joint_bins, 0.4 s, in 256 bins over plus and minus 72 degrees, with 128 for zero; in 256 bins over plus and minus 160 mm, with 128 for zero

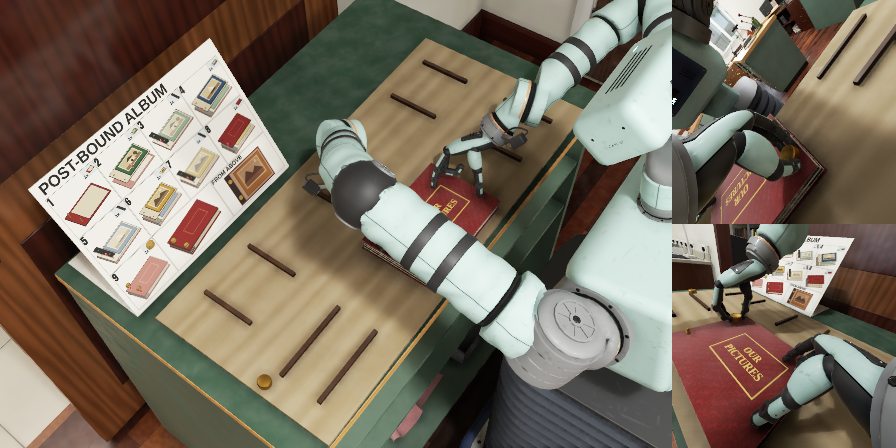R joints 68 73 -78 131 50 -34 97, 414 -83 48, -19 54 -82, 94 34 1, 52, tips 13 -8 104, 14 77 106, 6 36 62. L joints 117 27 -127 74 -58 101 -3, 459 93 51, -2 0 -100, 98 -18 -2, 17, tips 13 -25 104, 20 -53 105, 5 -55 105. Torso joints 201. Base. Camera -5 711 1226, 38 -42 -82, -80 -60 -6

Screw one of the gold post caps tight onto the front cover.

128 128 128 128 128 128 128 160 128 128 128 128 127 128 128 128 128 141 115 125 145 93 124 79 4 128 125 126 127 130 128 127 130 127 128 128 128 128
